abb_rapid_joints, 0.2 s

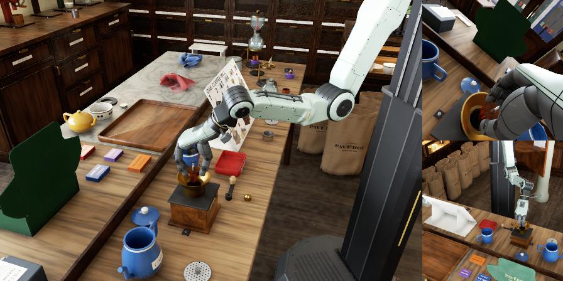R joints -11 17 91 -22 -77 37, 678 58 187, 0 0 -100, 90 -44 0, 30, tips 20 30 149, 31 79 150, 8 80 150, -13 50 68. Torso joints 837. Base. Camera 821 919 817, -19 -83 -52, -97 22 0
MoveAbsJ [-11.3,16.6,90.6,-22.4,-77.4,36.7], vmax, fine, tool0;
g_MoveTo 30.4;
Set_thumb [20.4,30.3,148.5];
Set_index [30.8,79.4,150.2];
Set_middle [7.9,80.2,149.7];
Set_ring [-13.3,50.4,68.4];
Set_torso [837.0];
Set_base [0.0,0.0,0.0];

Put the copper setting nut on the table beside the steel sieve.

MoveAbsJ [-7.4,15.1,92.8,-11.6,-72.6,18.0], vmax, fine, tool0;
g_MoveTo 15.6;
Set_thumb [20.9,52.4,142.5];
Set_index [29.4,67.8,146.7];
Set_middle [7.7,69.7,145.8];
Set_ring [-13.3,50.9,67.8];
Set_base [-0.2,0.0,0.0];
